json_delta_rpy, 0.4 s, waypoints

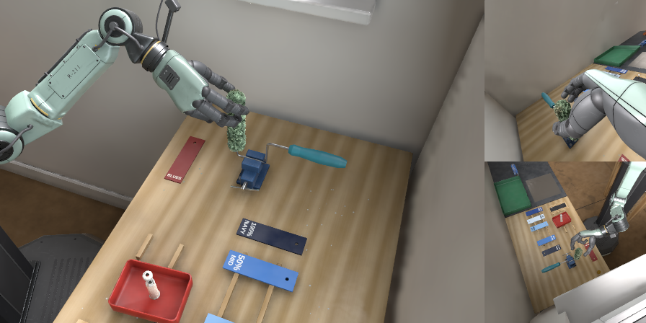R 627 61 233, 76 16 -63, 21 -98 0, 61, tips 19 16 149, 31 96 150, 8 97 150, -14 49 79. Base. Camera 611 -632 859, 3 64 -76, 100 -6 -1

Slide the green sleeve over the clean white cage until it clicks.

{"arm": {"position": {"x": -13.8, "y": -3.0, "z": 13.4}, "grip": 0.52, "thumb": {"thumb_x": 0.4, "thumb_y": 0.3, "thumb_z": 0.0}, "index": {"index_x": -0.1, "index_y": 0.6, "index_z": -0.1}, "middle": {"middle_x": 0.0, "middle_y": -0.6, "middle_z": 0.0}, "ring": {"ring_x": 0.0, "ring_y": -0.2, "ring_z": 0.5}}, "base": {"forward": -0.1, "left": 0.0, "turn_left": 0.0}}
